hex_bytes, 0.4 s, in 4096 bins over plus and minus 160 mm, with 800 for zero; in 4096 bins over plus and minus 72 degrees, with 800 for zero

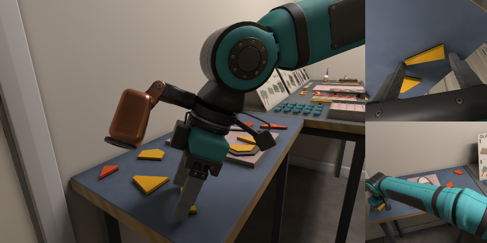R -12 209 292, -37 93 -1, 4 1 -100, 72. Camera 229, -1 29 96, 100 4 0

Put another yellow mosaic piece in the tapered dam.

80D7FB80380080080058E
